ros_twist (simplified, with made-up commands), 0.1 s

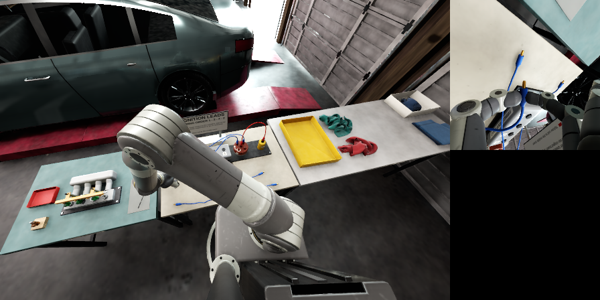R 368 457 828, 48 -3 -87, 68 64 36, 5, tips 0 -18 157, 30 122 160, 0 10 160, -30 126 155. Base. Camera 10 155 1652, 54 -2 -84, -3 -100 0

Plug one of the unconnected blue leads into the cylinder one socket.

twist: {linear: {x: 0.113, y: -0.101, z: 0.040}, angular: {x: -0.59, y: -0.45, z: 0.70}}
gripper: {position: 0.000}
thumb: {thumb_x: 0.000, thumb_y: 0.000, thumb_z: 0.000}
index: {index_x: 0.000, index_y: 0.000, index_z: 0.000}
middle: {middle_x: 0.000, middle_y: 0.000, middle_z: 0.000}
ring: {ring_x: 0.000, ring_y: 0.000, ring_z: 0.000}
cmd_vel: {linear: {x: 0.000, y: 0.000}, angular: {z: 0.00}}
